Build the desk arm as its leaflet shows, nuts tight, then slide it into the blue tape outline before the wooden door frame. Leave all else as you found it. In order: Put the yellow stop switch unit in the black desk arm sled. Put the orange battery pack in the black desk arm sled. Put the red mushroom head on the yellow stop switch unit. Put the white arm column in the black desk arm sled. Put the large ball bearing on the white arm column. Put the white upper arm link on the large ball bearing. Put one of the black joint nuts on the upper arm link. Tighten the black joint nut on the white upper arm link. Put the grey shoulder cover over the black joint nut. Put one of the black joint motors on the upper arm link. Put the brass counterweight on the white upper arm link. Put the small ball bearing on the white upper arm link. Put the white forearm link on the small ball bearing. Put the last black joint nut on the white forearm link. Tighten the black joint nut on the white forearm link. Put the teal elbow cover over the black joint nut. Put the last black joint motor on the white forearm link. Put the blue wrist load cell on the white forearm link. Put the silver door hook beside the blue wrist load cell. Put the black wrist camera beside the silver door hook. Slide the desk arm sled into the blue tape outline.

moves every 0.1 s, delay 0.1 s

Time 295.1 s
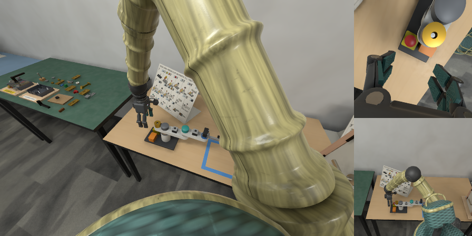C545 R454646384501600499477499403082e494491324 E484545

R479537508501510501500e484531519
R487532505501506501500e485526512
R494523503501503501500
R498516501501501500504
R500508500
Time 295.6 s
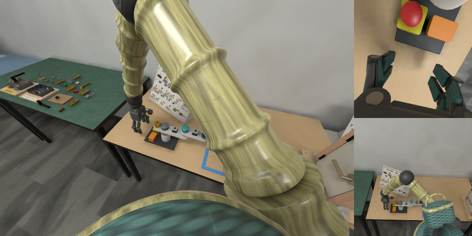C545 R447661387500600499466500406086e486504331 E484545

hold
hold
hold
R500500500
R500500500500500500503
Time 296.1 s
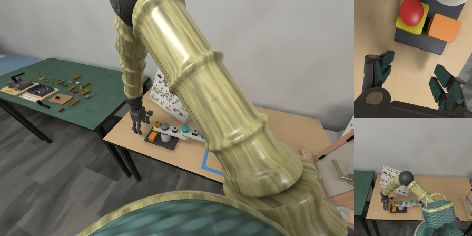C545 R447662387500600500466500406086e486504331 E484545

R500500500500500500503
R500500500500500500497
hold
R500505499
R500511499
